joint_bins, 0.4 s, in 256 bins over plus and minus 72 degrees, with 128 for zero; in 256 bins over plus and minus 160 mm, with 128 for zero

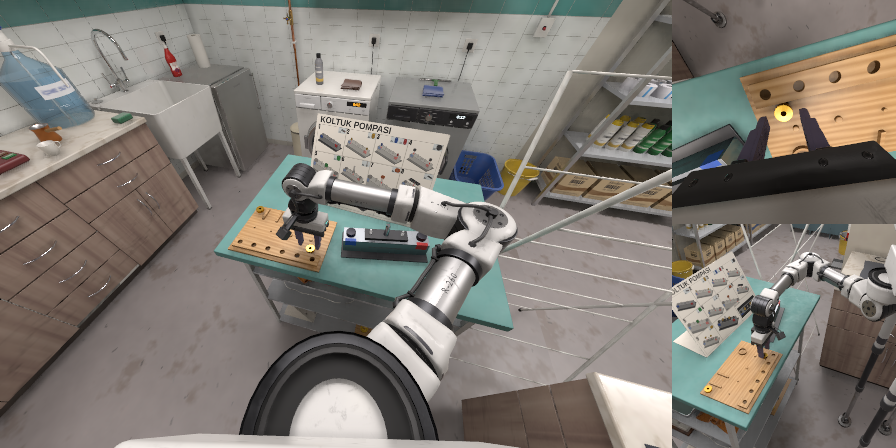R joints 48 90 -90 122 -90 90 -91, 643 89 927, 0 0 -100, 27 96 0, 43. Torso joints 673. Camera 248 2 1462, 66 1 -75, 2 -100 0

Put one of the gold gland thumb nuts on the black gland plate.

128 126 125 128 125 126 128 87 128
